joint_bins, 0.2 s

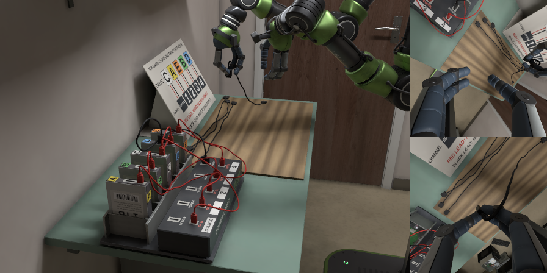R joints -28 32 83 8 -82 159, 620 55 261, -1 -13 -99, -67 -74 10, 3, tips 0 -1 142, 12 12 143, -12 25 147. L joints 22 -1 133 59 -98 130, 470 218 323, 26 -27 -93, 52 -77 37, 31, tips 0 25 145, 12 -23 147, -12 -23 146. Torso joints 785. Base. Camera 316 1430 690, 24 -87 -43, -96 -26 -2

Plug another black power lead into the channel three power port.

129 128 129 129 128 128 0 128 128 128 128 128 128 128 128 128 127 128 129 127 128 129 64 128 128 128 128 128 128 128 128 128 128 128 158 128
